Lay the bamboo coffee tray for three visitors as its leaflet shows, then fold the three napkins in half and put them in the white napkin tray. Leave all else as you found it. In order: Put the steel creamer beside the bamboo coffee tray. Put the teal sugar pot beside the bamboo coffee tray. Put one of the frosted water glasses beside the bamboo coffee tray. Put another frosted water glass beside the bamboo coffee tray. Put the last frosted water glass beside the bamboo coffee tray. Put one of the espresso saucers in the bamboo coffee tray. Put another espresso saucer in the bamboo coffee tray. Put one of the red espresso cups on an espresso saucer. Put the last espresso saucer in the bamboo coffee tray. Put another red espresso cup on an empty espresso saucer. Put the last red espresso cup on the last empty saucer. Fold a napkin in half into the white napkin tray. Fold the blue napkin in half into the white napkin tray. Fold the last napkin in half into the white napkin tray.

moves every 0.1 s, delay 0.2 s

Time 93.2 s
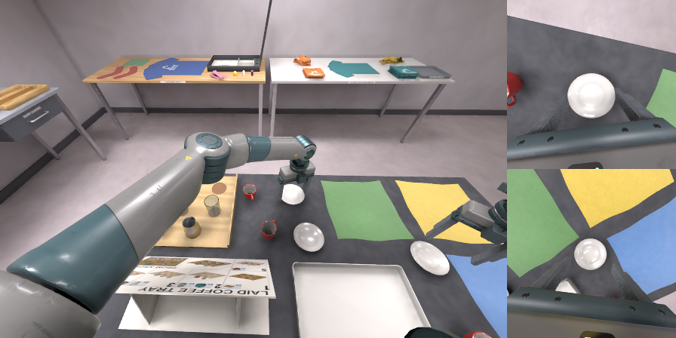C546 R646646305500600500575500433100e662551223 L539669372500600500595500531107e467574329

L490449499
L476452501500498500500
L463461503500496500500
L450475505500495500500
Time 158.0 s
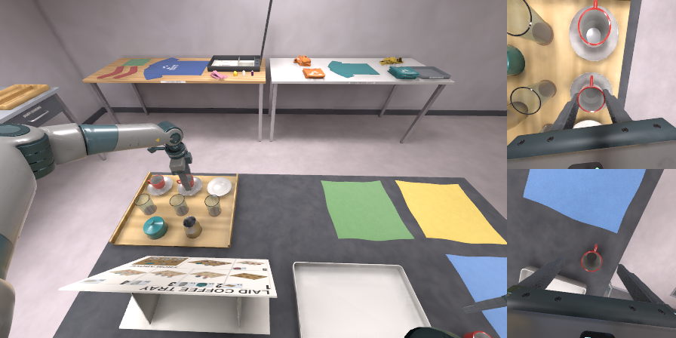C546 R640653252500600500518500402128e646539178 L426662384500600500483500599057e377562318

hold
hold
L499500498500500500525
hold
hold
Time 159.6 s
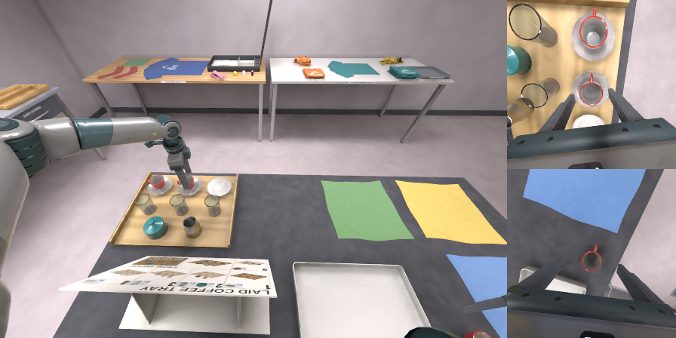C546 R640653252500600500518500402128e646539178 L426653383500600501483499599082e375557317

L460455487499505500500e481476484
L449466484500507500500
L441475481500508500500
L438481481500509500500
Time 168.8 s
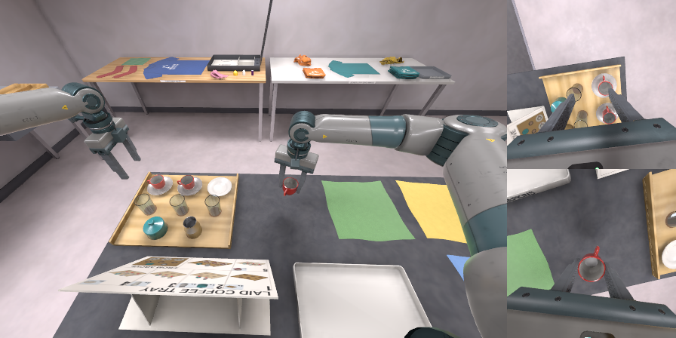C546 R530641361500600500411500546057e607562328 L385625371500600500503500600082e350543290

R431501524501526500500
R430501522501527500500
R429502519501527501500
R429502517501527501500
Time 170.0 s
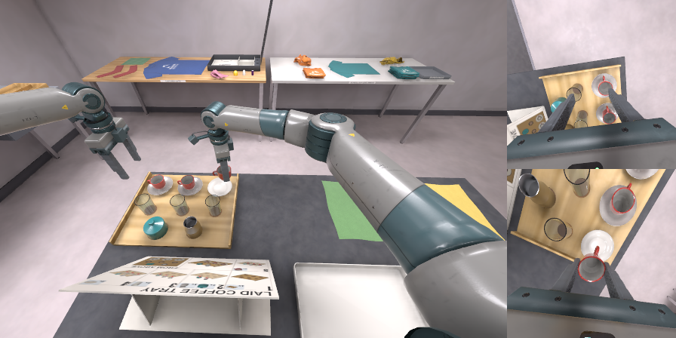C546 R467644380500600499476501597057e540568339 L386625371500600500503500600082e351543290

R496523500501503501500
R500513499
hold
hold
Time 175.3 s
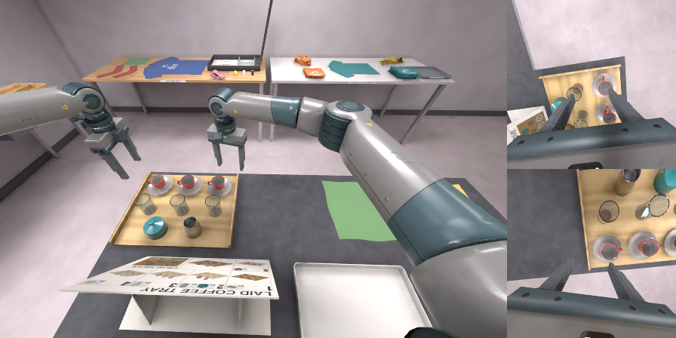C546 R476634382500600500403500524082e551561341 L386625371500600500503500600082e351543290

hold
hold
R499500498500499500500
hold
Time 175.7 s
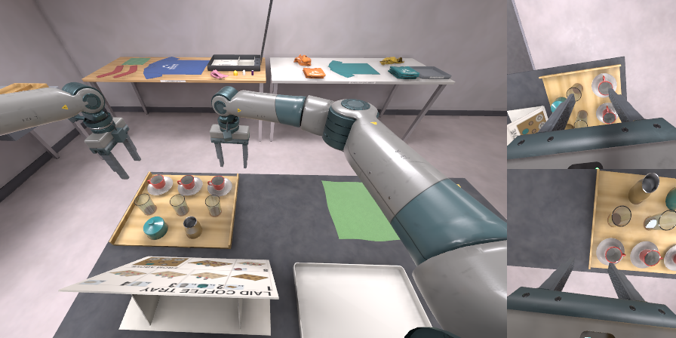C546 R479633383500600500400500509082e553560341 L386625371500600500503500600082e350543290

hold
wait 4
R499500497
hold
hold
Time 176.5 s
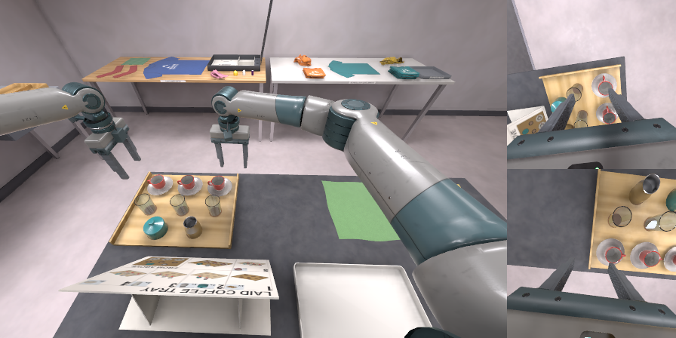C546 R479633383500600500400500508082e553560341 L386625371500600500503500600082e351543290

hold
hold
R503498499500492500500
R508497499500484500500
R512496499500478500500
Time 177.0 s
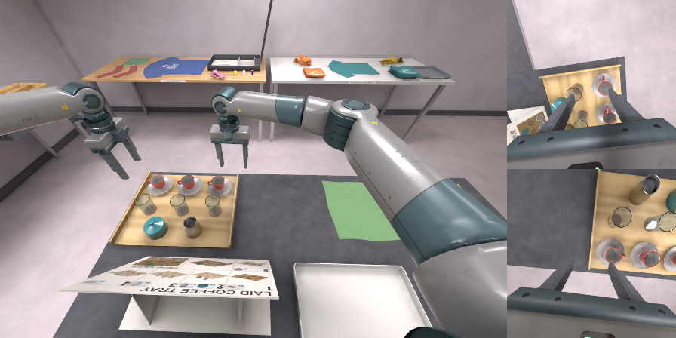C546 R479633382500600500400500508082e553560341 L386625371500600500503500600082e351543290

R514496499500475500500
R514497499500474500500
R514497499500473500500
R514497499500473500500
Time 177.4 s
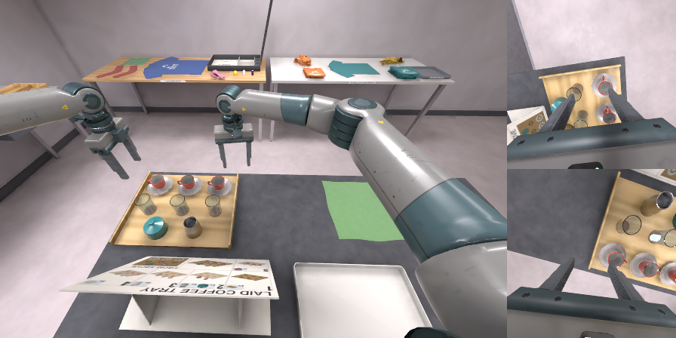C546 R482632382500600500401500485082e556559341 L386625371500600500503500600082e350543290

R515497499500473500500
R515497499500473500500
R515498499500473500500
R515498499500473500500
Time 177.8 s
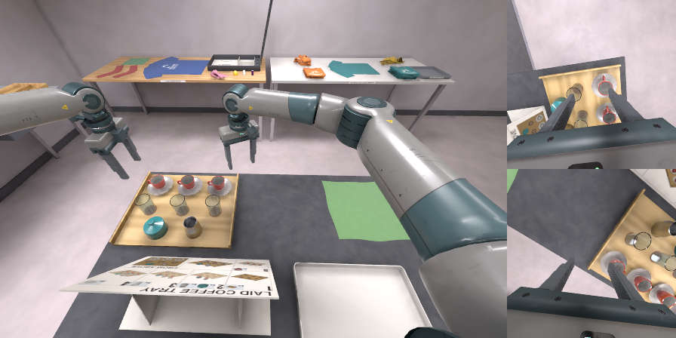C546 R487631383500600500410500457082e561559341 L386625371500600500503500600082e351543290

R515498499500474499500
R515498499500474499500
R516498499500474499500
R516498499500473500500
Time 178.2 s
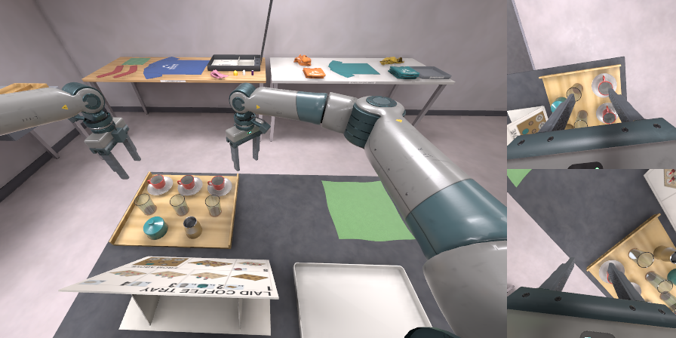C546 R492631383500600500425500433082e565558341 L386625371500600500503500600082e350543290

R516499499500473500500
R516499500500473500500
R515499499500473500500
R515498499500474500500
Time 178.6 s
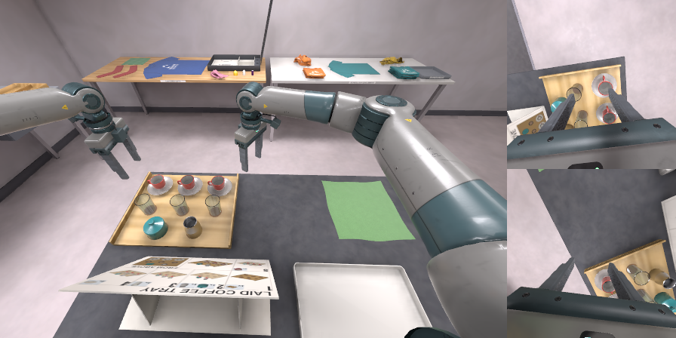C546 R497630383500600500448500415082e570558340 L386625371500600500503500600082e350543290

R515498499500474500500
R515498499500475500500
R514498499500475500500
R513499499500478500500
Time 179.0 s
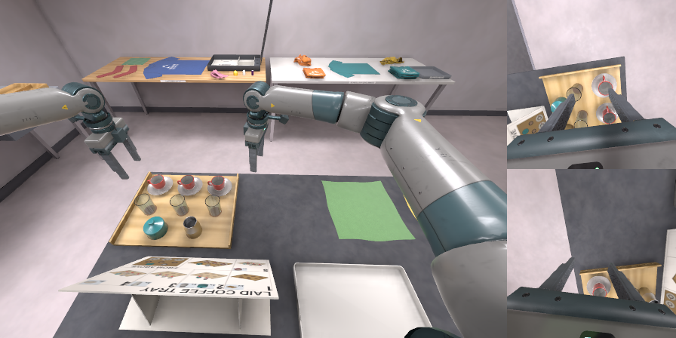C546 R502630383500600500474500403082e575557339 L386625371500600500503500600082e350543290

R510499499500481499500
R508499499500486499500
R506499499500490499500
R503500498500494500500
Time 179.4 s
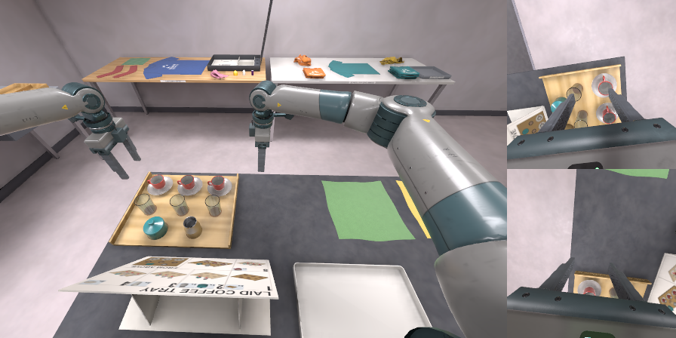C546 R506629384500600500497500400082e579557339 L385624371500600500503500600082e350543290

R501500498
hold
hold
hold
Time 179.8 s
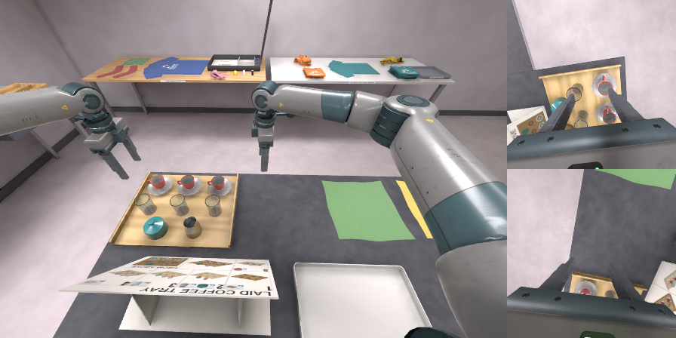C546 R508629384500600500504500400082e580557338 L385625371500600500503500600082e350543290

B500498500
B499493499
B497484498
B495475498
B493467497
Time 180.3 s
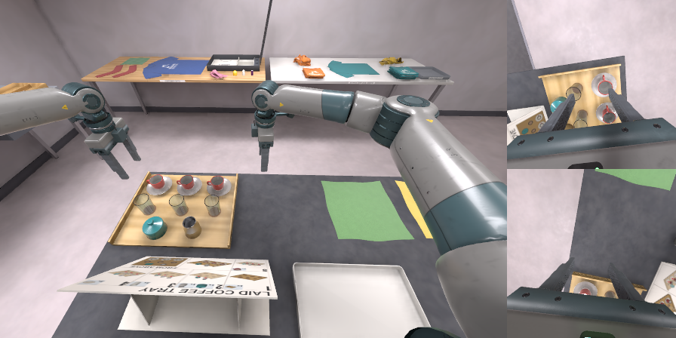C546 R508629384500600500504500400082e581557338 L386625370501600500503500600082e351543290

B492459496
B490452495
B489446495
B488441494
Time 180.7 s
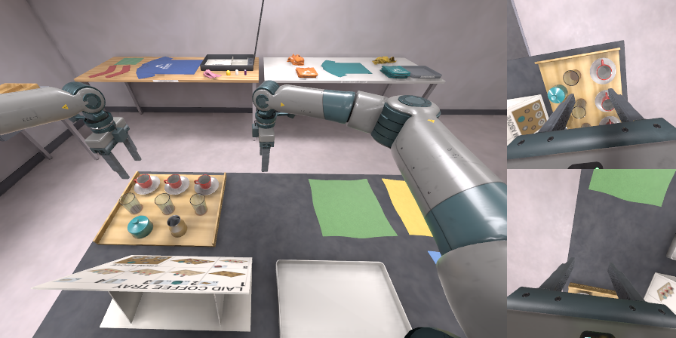C546 R508629383500600500504500400082e579557339 L386624370500600500503500600082e348543290

B488436493
B487433493
B486430493
B485428492
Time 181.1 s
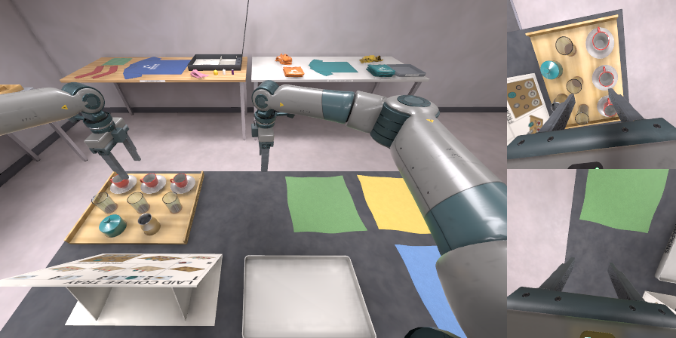C546 R508629383500600500504500400082e577557338 L386625370500600500503500600082e347543290

B484427492
B485427492
B486428492
B487430492
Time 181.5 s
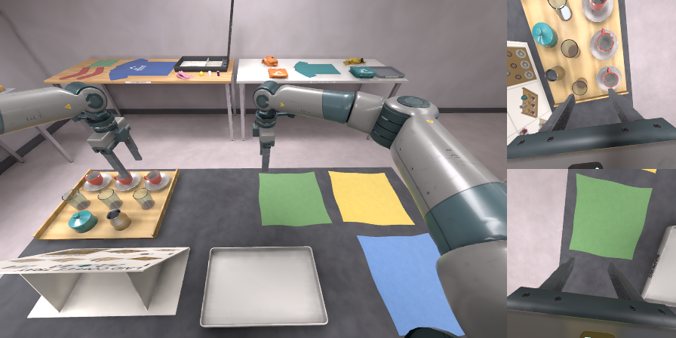C545 R510629386500600501505501400082e580557343 L387625373501600500503499600082e351543296

B487434493
B488439494
B489445495
B490450495
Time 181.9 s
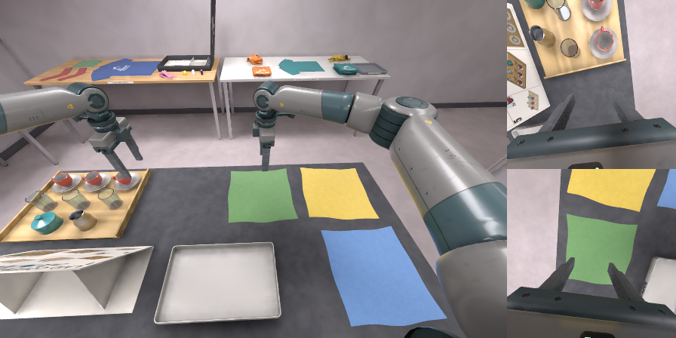C546 R509630386500600500504500400082e578558341 L387625373500600500503500600082e350543295

B491457495
B493464496
B495472497
B496480498
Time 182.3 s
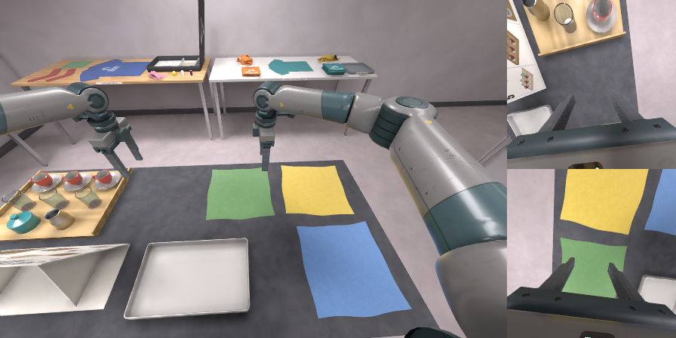C546 R509630386500600500504500400082e579558341 L387625373500600500503500600082e351543295

B498489499
hold
hold
hold
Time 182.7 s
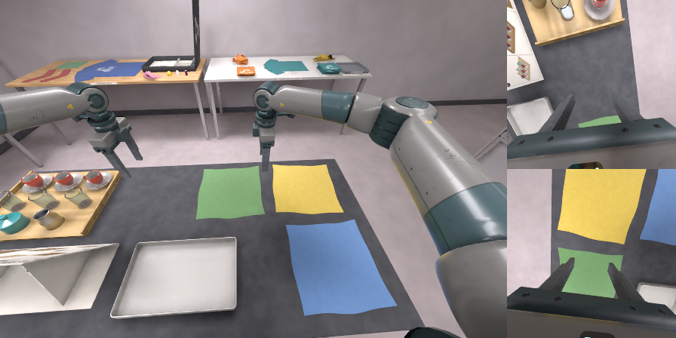C546 R509629386500600500504500400082e581558341 L387625373500600500503500600082e353543295

hold
hold
hold
hold
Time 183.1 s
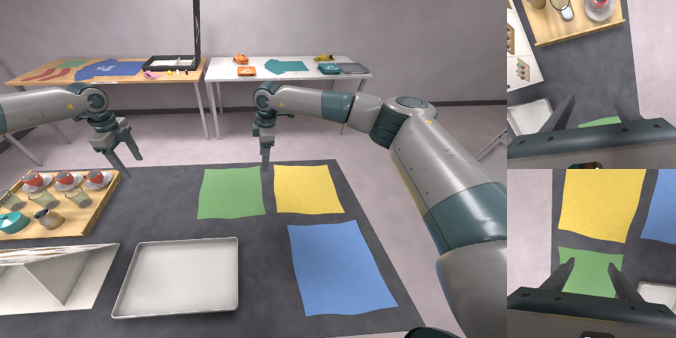C546 R509630386500600500504500400082e583558341 L387625373501600500503500600082e354543295

hold
hold
R500502499500500500495 L507501500500500500495
R500506499 L515504500500499500500
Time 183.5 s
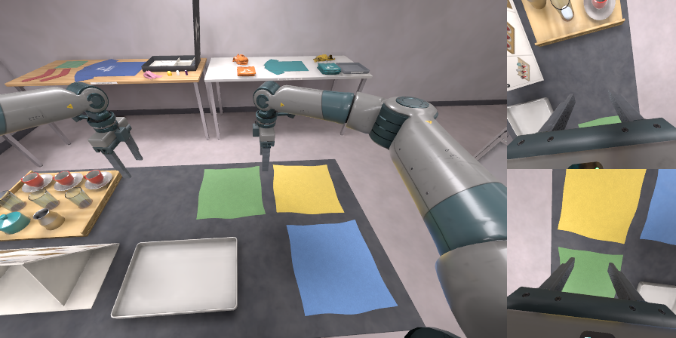C546 R509629386500600500504500400082e582558341 L387625373500600500503500600082e354543295

R499511498500499500495 L526509502500499500495
R498515498 L533513503500498500500
R496519499500499500495 L542517505500497500495
R495522499500499500500 L548520505500497500500
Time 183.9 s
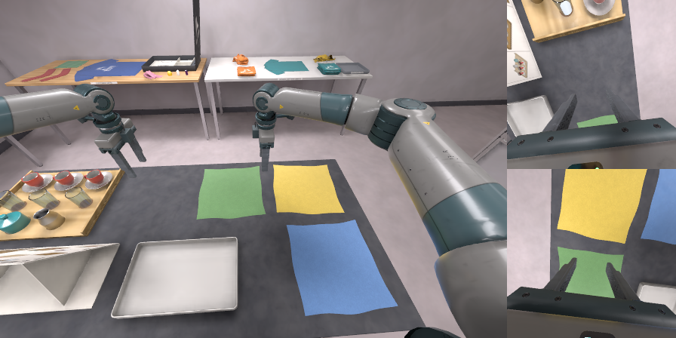C546 R509632386500600500505500400072e582559341 L392627374501600500502500600072e355544297

R494526499500498500495 L553523506500497500495
R494530498 L556524506500497500500e530508531
R494532498500498500495 L557524506500497500495e533511533
R494535498501498500500 L557524506501496500500e534511532
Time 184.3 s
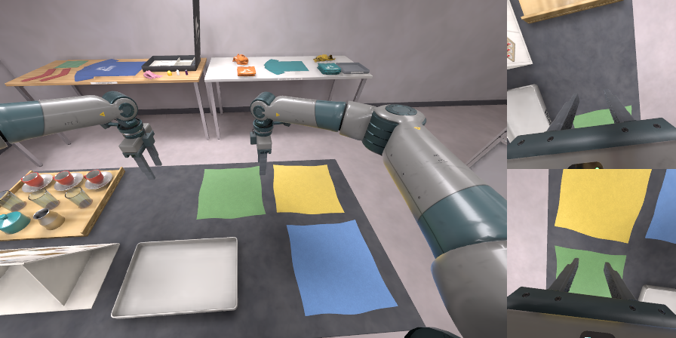C546 R507639386500600500506500400062e580562341 L406633376500600500499500600062e361546303

R494535498501498500495 L557524506501496500495e536514532
R495536498 L556526506501496500500e538514531
R496534498 L554528506500496500500e539518530
R497532499 L551532506500497500500e539520527
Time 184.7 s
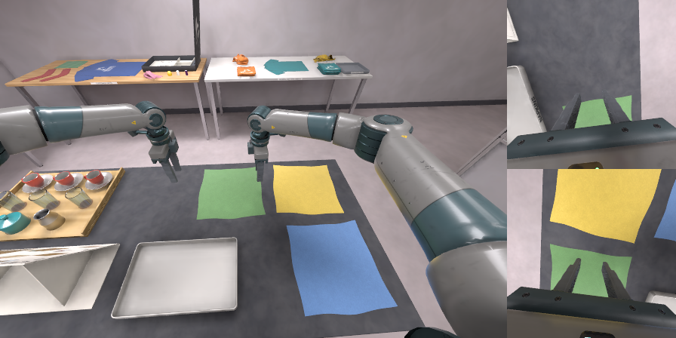C546 R505650386500600500508500400052e577569341 L423642378500600500495500600052e370550313

R498528499 L544537504500498500500
R499525499 L535542503
R499521499500500500497 L524543501501499500497
R500517499500500500497 L514539500
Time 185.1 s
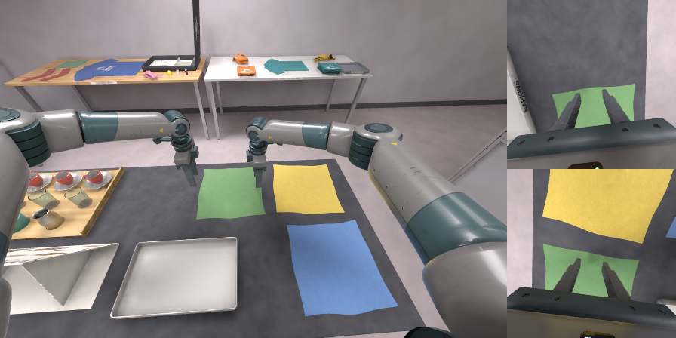C546 R503659385500600500509500400052e574574340 L438651380500600499492501600052e382554321

R500513499 L508532499
R500509498 L504523499
R500506498 L503513499
hold
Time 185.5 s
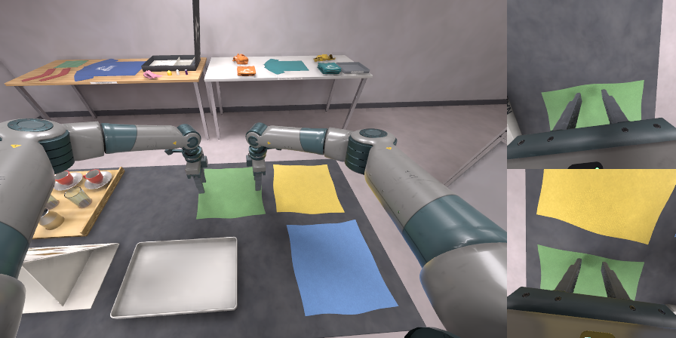C546 R503665385500600500509500400049e573577340 L443663380500600500491500600049e388561324

R500500499 L501502499
hold
hold
hold
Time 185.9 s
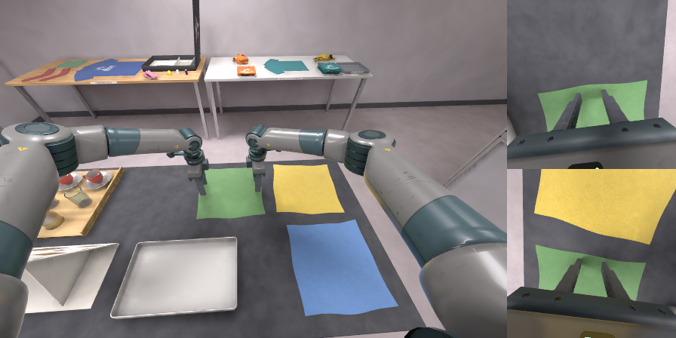C546 R503666385500600500509500400049e572578340 L443666380500600500491500600049e388564324

hold
hold
R502498499 L501498499
R503498499 L502497499
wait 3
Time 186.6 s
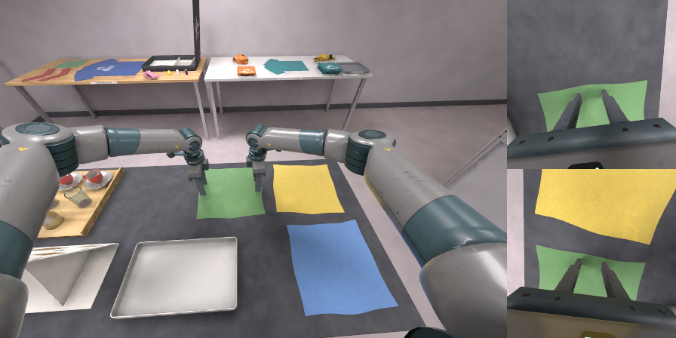C546 R503666385500600500509500400049e573578340 L443666380500600500491500600049e389564324

hold
R500501499 L501502499
R500504499 L500504499
R500507499 L500507499
R500507499 L500507500
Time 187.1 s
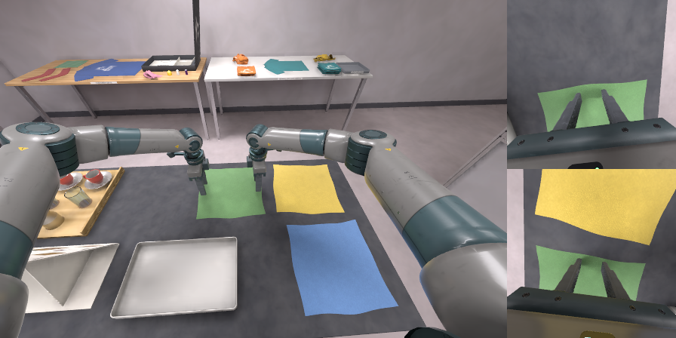C546 R504666386500600500509500400049e573578340 L444666380500600500491500600049e389564325

R499507499 L500507500
R499505499 L500506500
R500505499 L500505499
R500503499 L500504499
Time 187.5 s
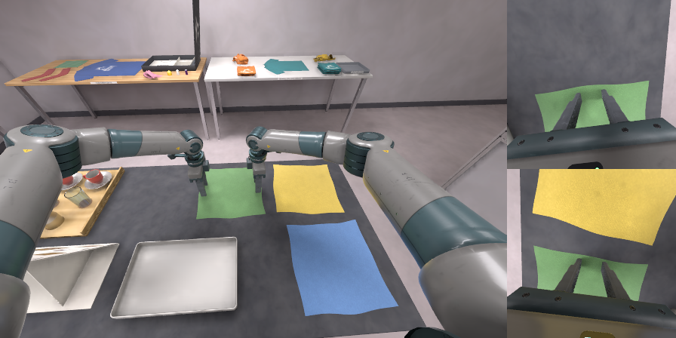C546 R503669386500600500509500400049e572579339 L443669381500600500491500600049e389565325

hold
hold
hold
hold
R500500499500501500497 L500500499500500500497
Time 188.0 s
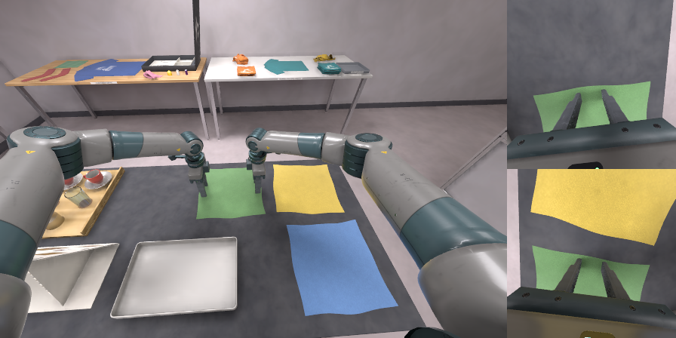C546 R503670386500600500509500400049e571580339 L443670381500600500491500600049e390566325

L500500499500500500508
L500500499500500500497
R501500499500500501497
L501500499500500500497
R501500499500500501497
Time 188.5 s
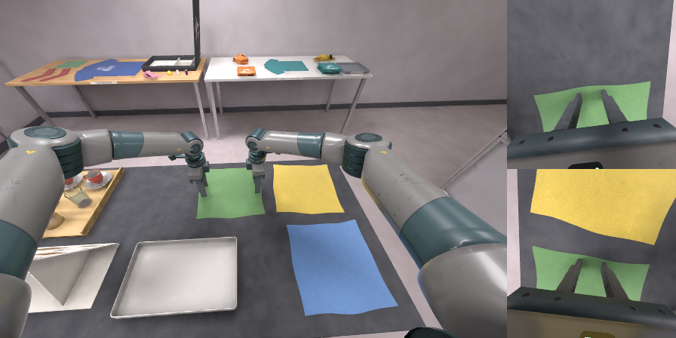C546 R503670386501600500508500400046e571580340 L443670381500600500491500600045e390566325

R501500499500500500500 L501500499500500500497
R501500499500500500497
L500500499500500500497
R501500499500500500497
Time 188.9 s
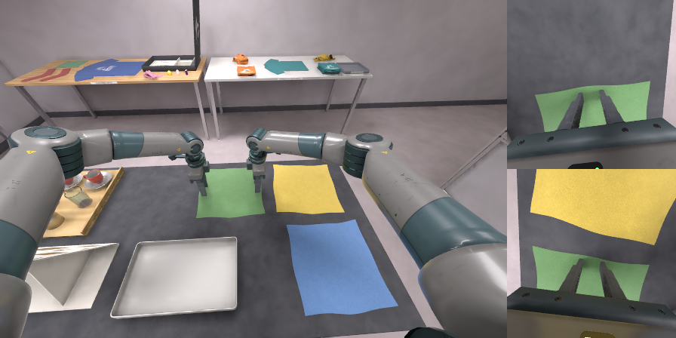C546 R503670386500600500508500400041e572580339 L443670381500600500491500600039e390566325

L500500499500500500497
R501500499500500500497
L500500499500500500497
R500500499500500500497
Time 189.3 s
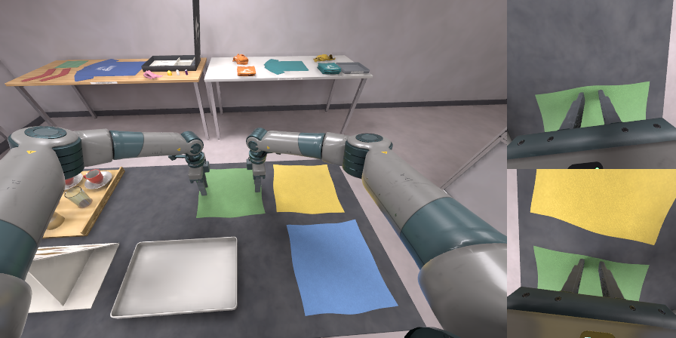C546 R503670386500600500508500400035e572580339 L443670381500600500492500600034e390566325

L500500499500500500497
R500500499500500500497
L500500498500500500497
R501500499500500500497
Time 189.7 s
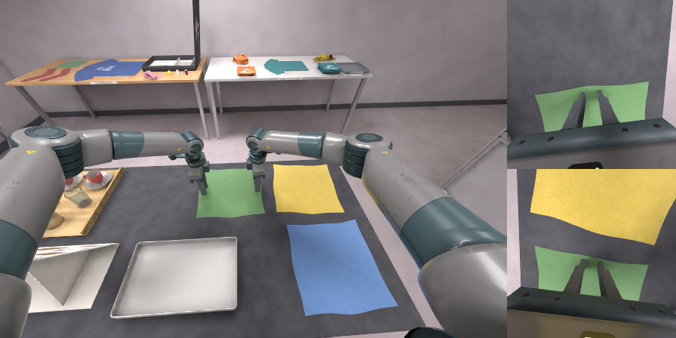C546 R503670386500600500508500400030e572580339 L443670381500600500492500600029e390566325

L500500498500500500497
R501500499500500500497
L500500499500500500497
R501500499500500500497
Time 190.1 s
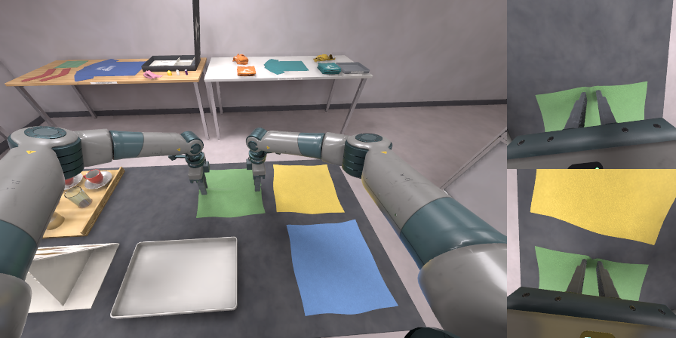C546 R503670386500600500508500400025e571580339 L443670381500600500492500600024e390566325

L500500499500500500497
R501500499500500500497
L500500499500500500497
R501500499500500500497
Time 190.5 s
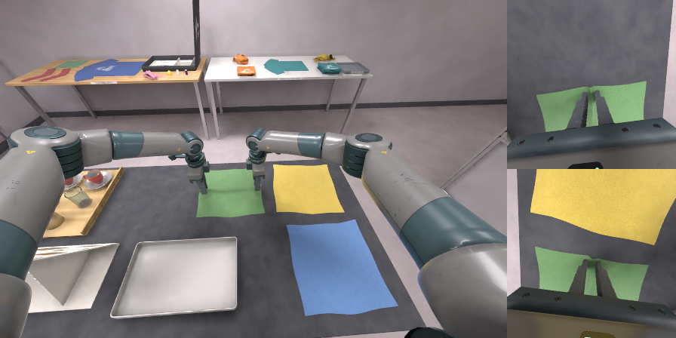C546 R503670386500600500508500400019e571580339 L443670381500600500492500600018e390566325

L500500499500499500497
R501500499500500500497
L500500499500500500497
R501500498500500500497 L500500499500500500500
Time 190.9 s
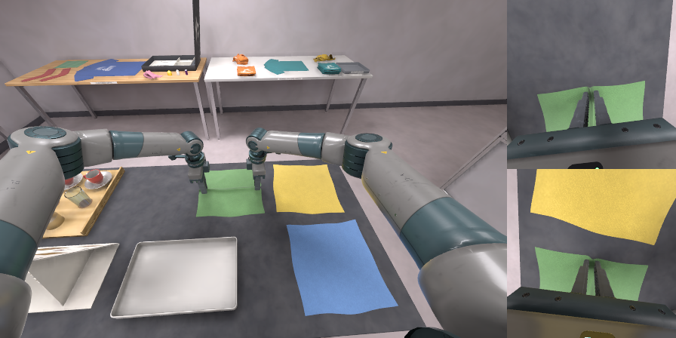C546 R503670386500600500508500400014e571580339 L443670381500600500492500600013e390566325

L500500499500500500497
R501500498500500500497
L500500498500500500497
R500500499
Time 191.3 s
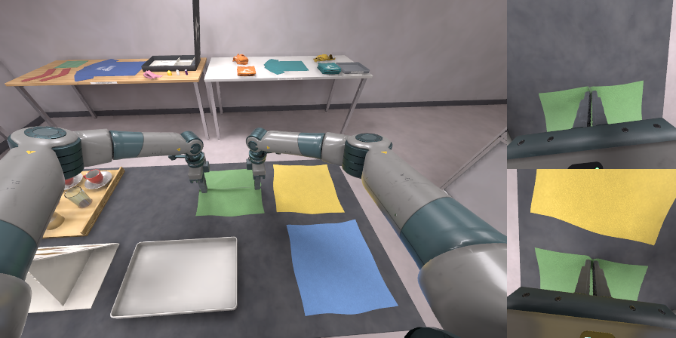C546 R503670386500600500508500400007e572580339 L443670381500600500492500600005e390566325

hold
hold
hold
L500500499500500500508
hold
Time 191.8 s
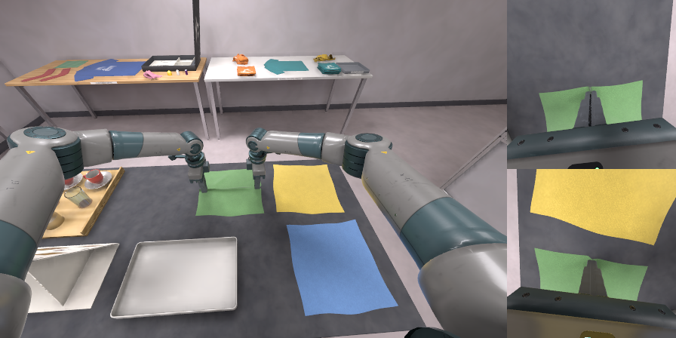C546 R503670386500600500508500400000e571580339 L443670381500600500492500600002e390566325

hold
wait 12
R500496499
R499493499
R496491498
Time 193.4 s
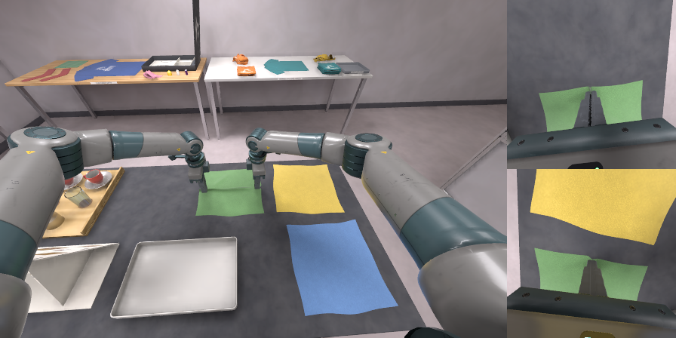C546 R503670386500600500508500400000e571580339 L443670381500600500492500600002e390566325

R494491498
hold
R497496498
hold
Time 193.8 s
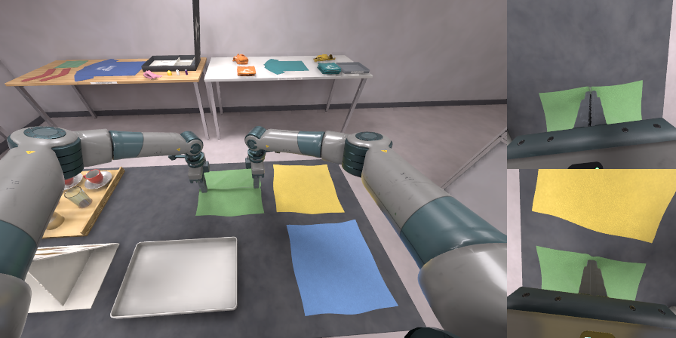C546 R502668385500600500508500400000e571579340 L443670381500600500492500600002e390566325

hold
hold
R501499499500500500540
R501499499500500500540
R501499499500500500540
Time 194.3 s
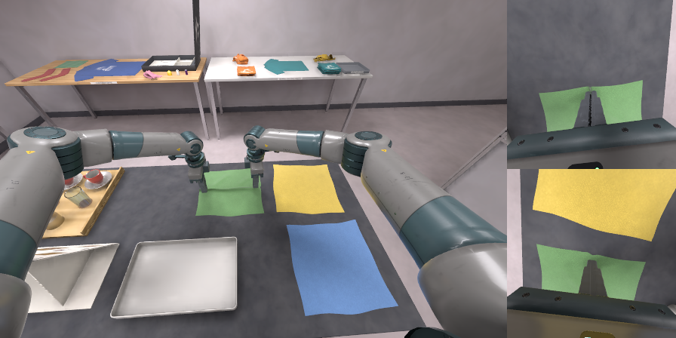C546 R501667385500600500508500400000e571579340 L443670381500600500492500600002e390566325

R501499499501500500517
hold
hold
R500499499
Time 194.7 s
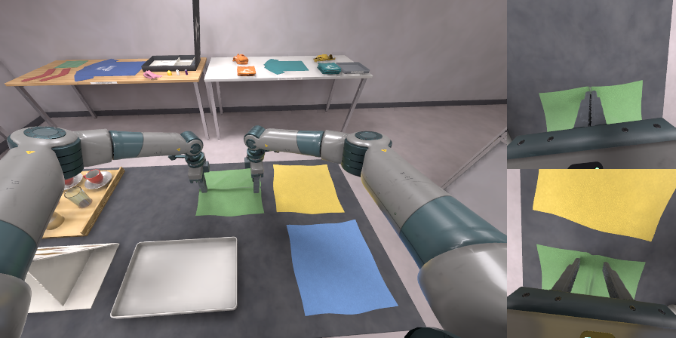C546 R501667385500600500508500400056e571579340 L443670381500600500492500600002e390566325

hold
R500501499
R500503499
R500505499
R501506499
R501506499
